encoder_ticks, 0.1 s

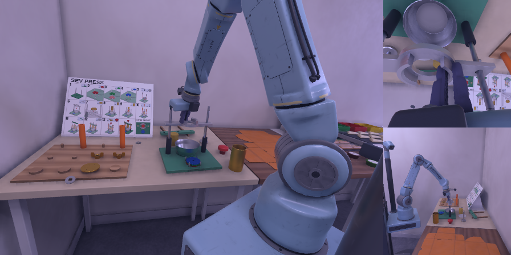R joints -31 21 -40 123 23 33 138, 503 -15 167, 26 -1 -97, -2 100 -1, 7. Torso joints 450. Base. Camera -34 405 351, 72 -62 -30, -62 -77 10
1700,2291,1595,3448,2311,2424,3621,7,450,0,0,2048

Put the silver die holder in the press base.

1752,2323,1654,3472,2397,2358,3573,0,450,0,0,2048
